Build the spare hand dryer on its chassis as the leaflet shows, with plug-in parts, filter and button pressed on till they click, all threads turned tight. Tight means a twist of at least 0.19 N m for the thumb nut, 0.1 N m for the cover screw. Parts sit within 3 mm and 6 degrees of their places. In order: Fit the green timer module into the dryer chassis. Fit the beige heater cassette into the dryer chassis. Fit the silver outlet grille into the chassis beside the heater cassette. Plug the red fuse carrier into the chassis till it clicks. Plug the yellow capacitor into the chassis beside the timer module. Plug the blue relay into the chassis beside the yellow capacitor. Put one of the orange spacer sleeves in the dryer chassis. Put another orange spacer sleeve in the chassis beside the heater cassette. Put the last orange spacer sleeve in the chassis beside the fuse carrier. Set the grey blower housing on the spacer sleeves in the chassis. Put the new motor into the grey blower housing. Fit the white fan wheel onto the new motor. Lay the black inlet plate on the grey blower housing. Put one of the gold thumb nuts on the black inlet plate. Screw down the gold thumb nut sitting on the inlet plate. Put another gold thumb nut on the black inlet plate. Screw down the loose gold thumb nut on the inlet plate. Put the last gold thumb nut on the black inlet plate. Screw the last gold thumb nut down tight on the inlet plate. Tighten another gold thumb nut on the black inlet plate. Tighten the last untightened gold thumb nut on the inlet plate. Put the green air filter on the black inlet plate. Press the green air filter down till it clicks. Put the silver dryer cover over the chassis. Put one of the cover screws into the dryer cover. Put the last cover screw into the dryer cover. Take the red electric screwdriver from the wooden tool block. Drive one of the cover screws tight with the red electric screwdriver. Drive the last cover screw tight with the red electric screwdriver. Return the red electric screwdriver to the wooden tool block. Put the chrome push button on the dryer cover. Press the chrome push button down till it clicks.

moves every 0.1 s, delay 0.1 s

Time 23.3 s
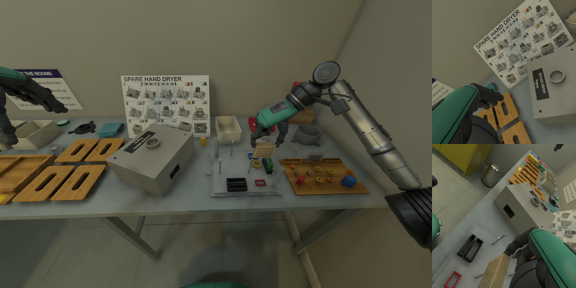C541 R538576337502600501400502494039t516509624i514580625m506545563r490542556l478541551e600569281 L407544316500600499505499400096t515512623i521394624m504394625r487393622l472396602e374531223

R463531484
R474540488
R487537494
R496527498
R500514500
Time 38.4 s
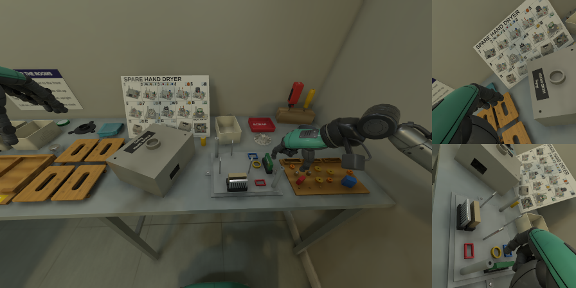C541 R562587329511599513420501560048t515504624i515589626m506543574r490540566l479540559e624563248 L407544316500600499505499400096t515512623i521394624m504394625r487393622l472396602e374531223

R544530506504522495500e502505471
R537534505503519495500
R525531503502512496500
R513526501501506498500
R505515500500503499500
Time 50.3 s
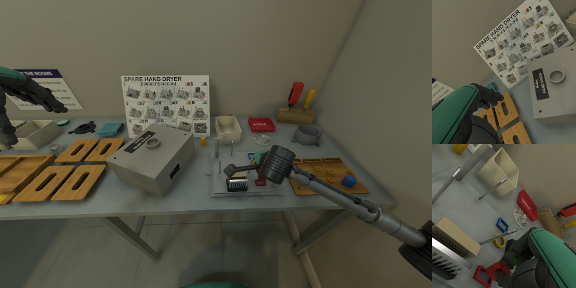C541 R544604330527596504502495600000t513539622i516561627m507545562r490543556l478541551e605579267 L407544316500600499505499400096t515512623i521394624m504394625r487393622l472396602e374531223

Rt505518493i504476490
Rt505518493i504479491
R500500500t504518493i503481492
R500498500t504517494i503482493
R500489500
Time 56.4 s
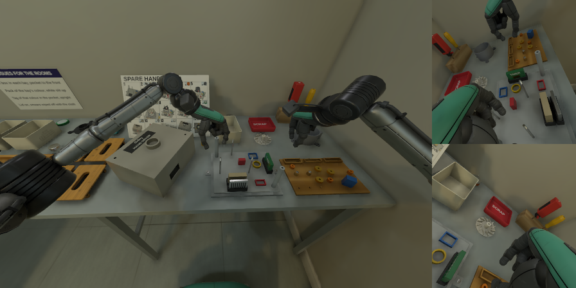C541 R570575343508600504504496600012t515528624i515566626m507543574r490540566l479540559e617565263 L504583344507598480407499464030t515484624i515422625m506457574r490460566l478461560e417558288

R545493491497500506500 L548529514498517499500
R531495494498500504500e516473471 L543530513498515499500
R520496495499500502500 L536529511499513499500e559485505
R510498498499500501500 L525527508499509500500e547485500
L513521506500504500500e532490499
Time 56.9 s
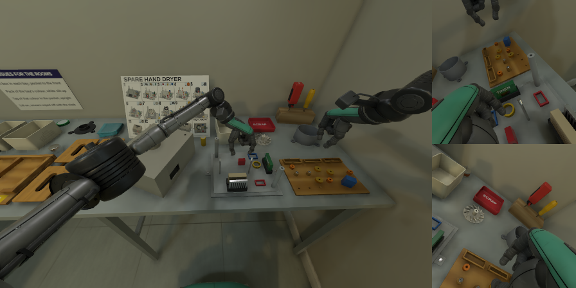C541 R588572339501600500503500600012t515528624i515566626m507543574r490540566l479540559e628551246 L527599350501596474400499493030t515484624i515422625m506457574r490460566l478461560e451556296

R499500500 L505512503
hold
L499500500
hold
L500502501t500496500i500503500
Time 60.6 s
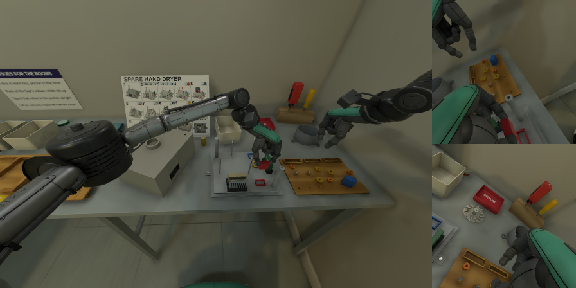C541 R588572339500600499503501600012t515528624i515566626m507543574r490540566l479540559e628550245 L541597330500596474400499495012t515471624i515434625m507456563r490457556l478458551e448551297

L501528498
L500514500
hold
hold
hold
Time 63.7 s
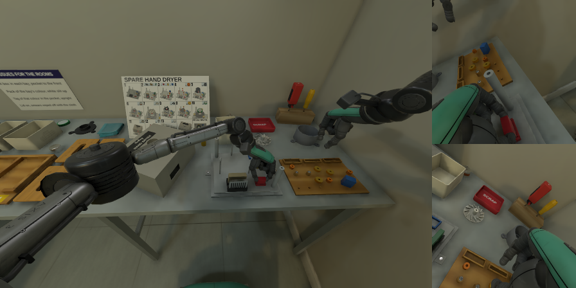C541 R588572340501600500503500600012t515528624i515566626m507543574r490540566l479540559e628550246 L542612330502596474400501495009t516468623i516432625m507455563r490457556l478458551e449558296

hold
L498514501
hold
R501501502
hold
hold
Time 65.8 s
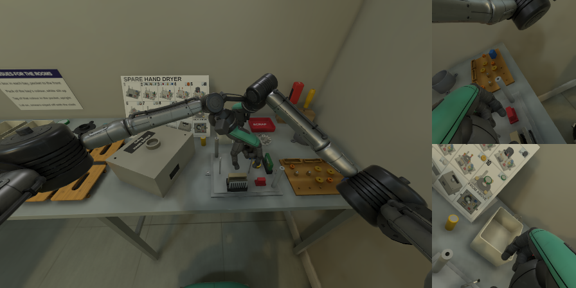C541 R520585372502600499480501598027t515517624i515576626m507543574r490540566l479540559e581569292 L522590327503597478400501491025t516481624i515425625m507457574r490460563l478461558e426547294

R449520525501495501500 L440489494502497501500r500500502e450495475
R452524524501495501500 L440490494502497501500r500500502e453495471
R456527522501496501500 L440491495503497501500e456495468
R469528516501498501500 L440492495502497501500e460495466
R483524509501499501500 L440491495502497501500e464493464
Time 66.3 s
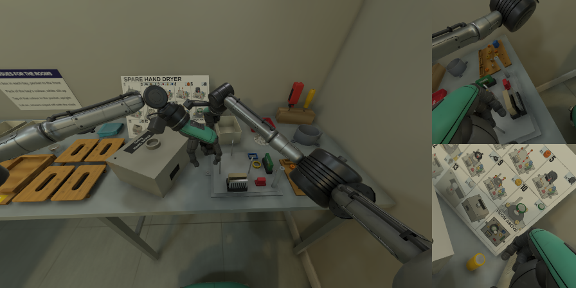C541 R491597385502600499470501595027t515517624i515576626m507543574r490540566l479540559e552563298 L488584324503599485401501484025t515481624i515425625m507457574r490460566l479461559e395544276

R495515504 L441491495503497501500
L441492495503497501500
L440492495502497501500
L440492495502497501500
L440493495502496502500
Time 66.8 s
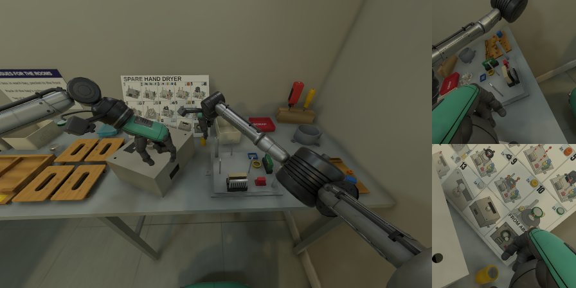C541 R488602387501600500470500595027t515517624i515576626m507543574r490540566l479540559e550563298 L456579321503599490402501478025t515481624i515425625m507457574r490460566l479461559e380541254

L440493495503496502500
L440492495503497501500
L441493495502497501500
L442493496502497501500
L446494496502497501500
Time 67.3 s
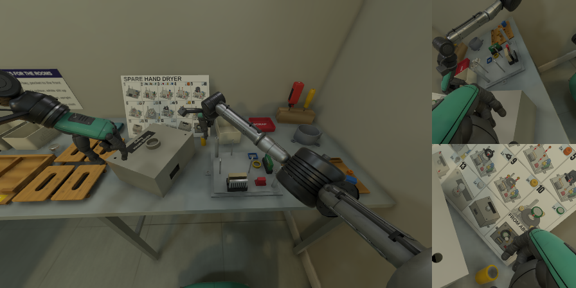C541 R489602387501600500470500595027t515517624i515576626m507543574r490540566l479540559e550563298 L427575319502600495404501472025t515481624i515425625m507457574r490460566l479461559e375538239

L457494496502498501500
L470496497501498501500
L485498499
L496499500500500501500
hold
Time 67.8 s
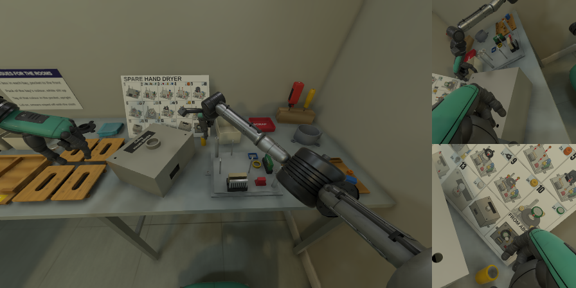C541 R489602387501600500470500595027t515517624i515576626m507543574r490540566l479540559e550563298 L407573317502600498405501468025t515481624i515425625m507457574r490460566l479461559e374536231

hold
hold
hold
R499508501t500506500i500494500 L500500500
R497516501
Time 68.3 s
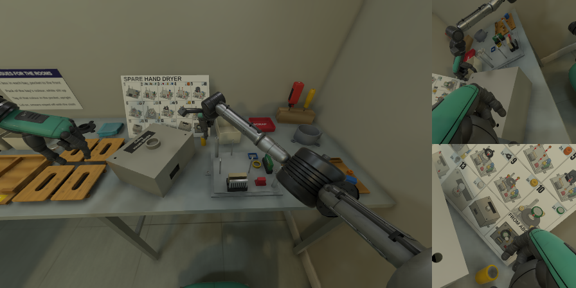C541 R488603387501600500470500595026t515518624i515575626m507543574r490540566l479540559e549563298 L407573317501600498405500468025t515481624i515425625m507457574r490460566l479461559e374536231

R497518500i500493500
R497513500t500504500i500493500
R499507500t500504500i500493500
Rt500504500i500493500
Rt500504500i500493500
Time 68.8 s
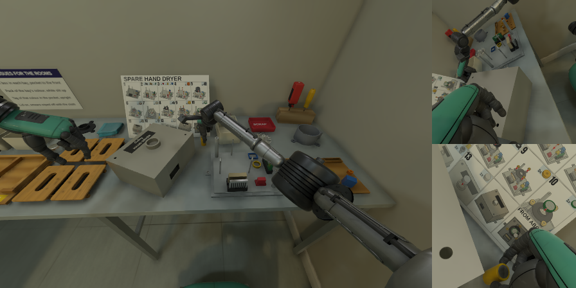C541 R487609387501600500470500595013t515526625i515564626m507543574r490540566l479540559e548565297 L407573317501600498405500468025t515481624i515425625m507457574r490460566l479461559e374536231

Rt500501500i500496499
Rt500507498i501492497
Rt501514496i502487495m500500497r500500497l500500498
Rt502519494i503483494
Rm500500497r500500497l501500497
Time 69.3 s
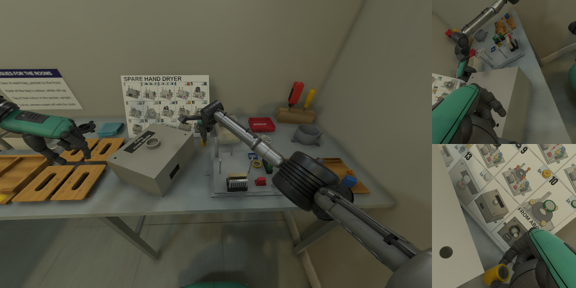C541 R487609387501600500470500595011t515526624i515561625m507543572r490540564l478540558e548565297 L407573317501600498405500468025t515481624i515425625m507457574r490460566l479461559e374536231

Rt501518495m500500497r500500497
Ri503483494m500500497r500500497l501501498
Rm500500497r500500497l500501498
hold
Rm500500497r500501497l500500498
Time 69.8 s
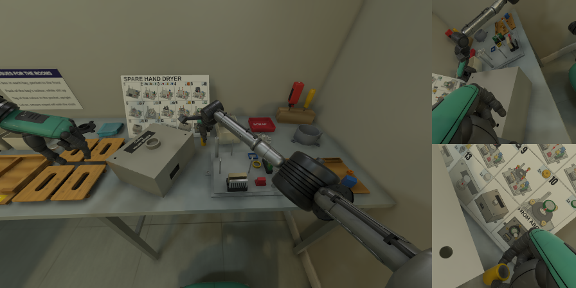C541 R487609387501600500470500595010t515527624i516562626m507543568r490540560l479541554e548565297 L407573317501600498405500468025t515481624i515425625m507457574r490460566l479461559e374536231

hold
R500498500t503517496m500500497l500501498
R501488500m500501498r499501498l500501498
R504476498
R511463494
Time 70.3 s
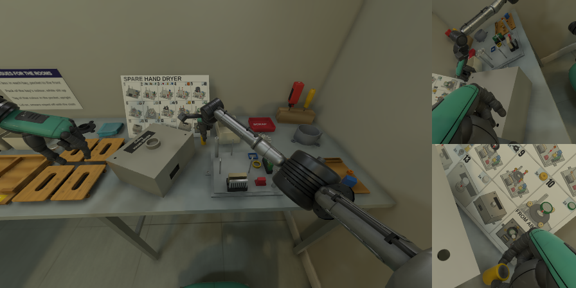C541 R488606387501600500470500595011t515527624i516562626m507544564r490541557l478541552e548565297 L407573317501600498405500468025t515481624i515425625m507457574r490460566l479461559e374536231

R519455488500500499500t502517495m500501499r500502499
R528455483
R535460478e540499499
R541468474
R545474472
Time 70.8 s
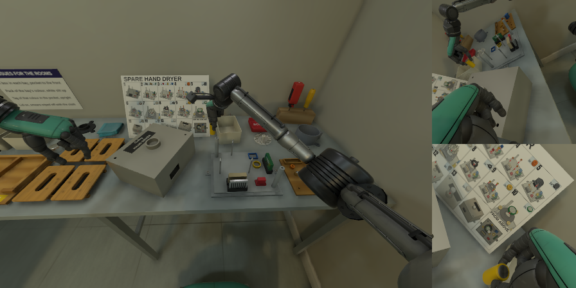C541 R501585379502600501470499595011t515527624i516562626m507545563r490543556l478542551e563564298 L406573317501600498405500468025t515481624i515425625m507457574r490460566l479461559e374536231

R548482470
R550488470
R550497469
R549506469
R547517470
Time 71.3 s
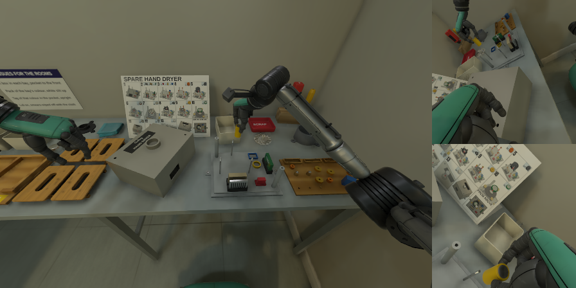C541 R527578363501600501470499595011t515527624i516562626m507545563r490543556l478542551e587568289 L407573317501600498405500468025t515481624i515425625m507457574r490460566l479461559e374536231

R543526473
R534537479
R523544485
R512539492e514506478
R504529497
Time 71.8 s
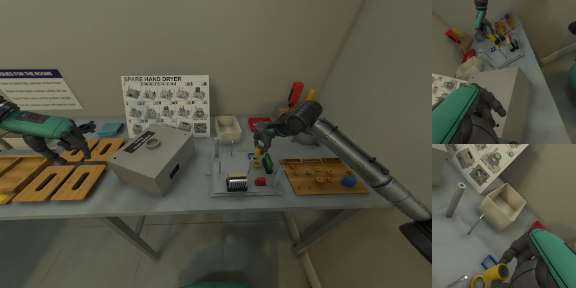C541 R545596352502600500470500595011t515527624i516562626m507545563r490543556l478542551e606574271 L406573317501600498405500468025t515481624i515425625m507457574r490460566l479461559e374536232

R501515499
hold
hold
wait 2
Rt503517495i502483494
hold
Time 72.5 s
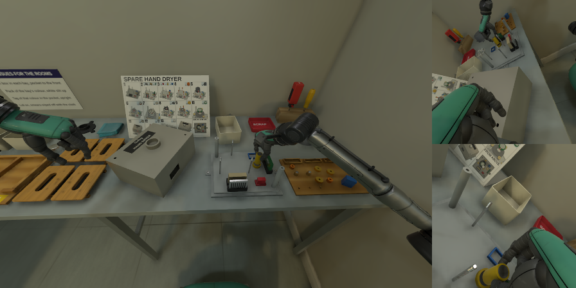C541 R545601352502600500470500595011t515527624i516562626m507545563r490543556l478542551e607575268 L406573317501600498405500468025t515481624i515425625m507457574r490460566l479461559e374536231

R499500500501500499500
R499502500
R500503500
R500504500
R500504499
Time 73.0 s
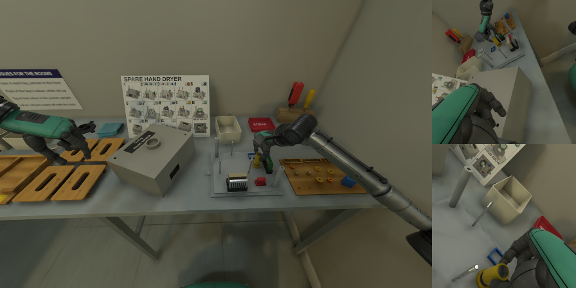C541 R545602352503600501470500595011t517527624i516562625m507545563r490543556l478542551e607576267 L407573317501600498405500468025t515481624i515425625m507457574r490460566l479461559e374536231

R500505499
R501504500
R500504500
R500504500
hold
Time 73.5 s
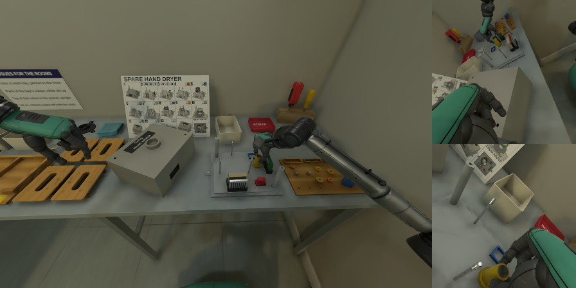C541 R545605352503600501470500595011t517527624i516562625m507545563r490543556l478542551e607576267 L406573317501600498405500468025t515481624i515425625m507457574r490460566l479461559e374536231

hold
R500500500
hold
Rt500522493i503479492
R500501500t502535485i506466483m500499501r500500501l500500501
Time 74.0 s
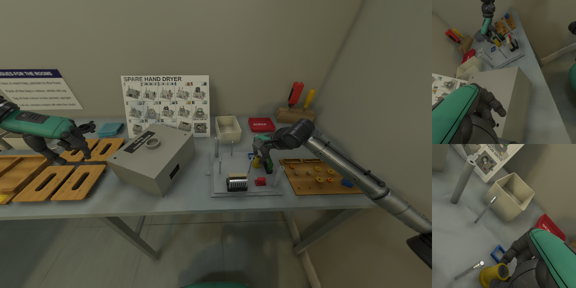C541 R545605352503600501470500595011t517527624i515561625m507545563r490543556l478542551e607577267 L406573317501600498405500468025t515481624i515425625m507457574r490460566l479461559e374536231

R500502499t504544478i509459475
R500506498t504544477i509458474
R501509498i509457474m500501499r500500499l500500499
R502512497t505543477i510456473
R502515497t505541478i510454472
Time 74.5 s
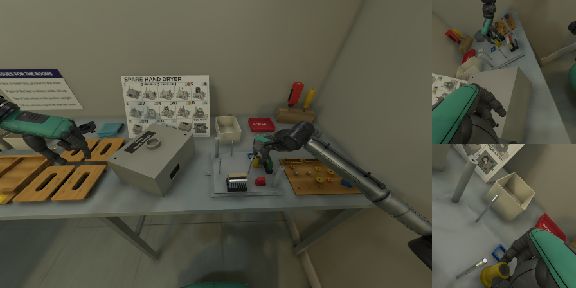C541 R545607352502600502470499595008t516531623i515564626m507545563r490543556l478542551e608577266 L407573317501600499405500468025t515481624i515425625m507457574r490460566l479461559e375536232

R502515499
hold
hold
R500508501t502522492i505474490
R500503502t500499500i500499500
R499502502i499501500
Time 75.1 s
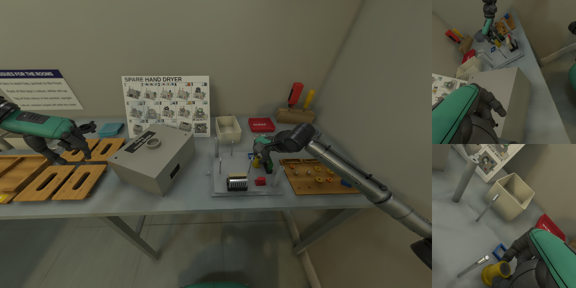C541 R546607352503600502470499595009t518531623i521564626m507545563r490543556l478542551e608577266 L407573317501600499405500468025t515481624i515425625m507457574r490460566l479461559e374536232

Rt498500500i494502500
Rt499500500i498503500
R500499500t500500499i498503499
R500490500t500493500i499508500m500499504r500499504l501499503
R502478500500499500500t499486500i499512499m500498507
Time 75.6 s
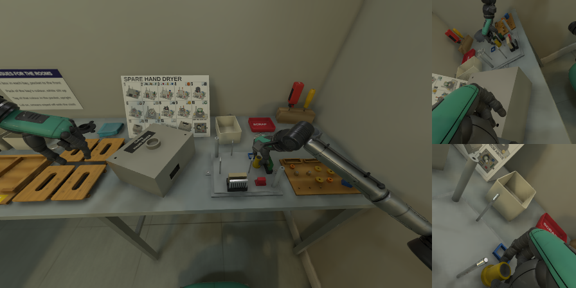C541 R545607351503600501470500595014t516527623i515567625m507545563r490543556l478542551e608577266 L406573317501600498405500468025t515481624i515425625m507457574r490460566l479461559e374536232

R513468497500496499500i500510500m499498507r500498507l501498506
R522466493501494498500t499493501m499499507
R517477494r500500504l500500503
R507492498500498500500m500501503r500500502l500500502
Rr500500502l500500502
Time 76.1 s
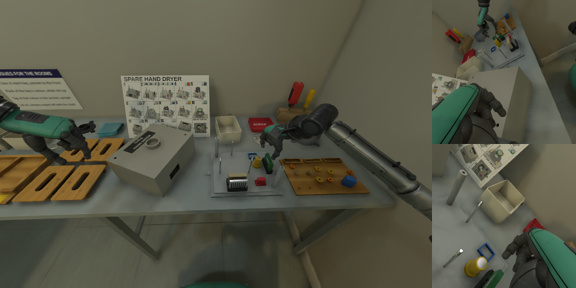C541 R552593350504600503464499593032t515514624i515579625m506543572r490541563l479539557e612571265 L406573317501600498405500468025t515481624i515425625m507457574r490460566l479461559e374536232

Rm500500501
R499500500r500499502
Re493510500
Re486521499
R500500500e480526499
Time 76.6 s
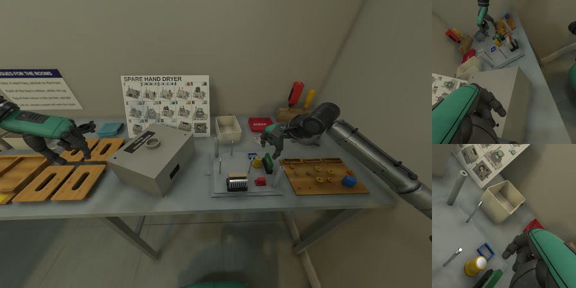C541 R552593350504600502464499593032t514514625i515579625m506543574r490540566l478539559e611572265 L406573317501600498405500468025t515481624i515425625m507457574r490460566l479461559e374536231

Re477527500
Re475526500
R501500500e480520500
Re489509500
hold
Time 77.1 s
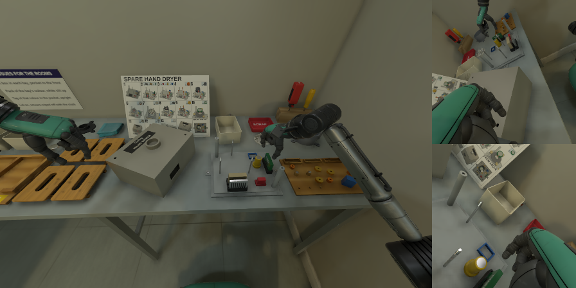C541 R552593350503600502463500593032t514514625i515579625m506543574r490540566l478539559e600585264 L407573317501600498405500468025t515481624i515425625m507457574r490460566l479461559e374536231

hold
hold
R503499499500499499500
R522496493501494498500
R542494487502489496500
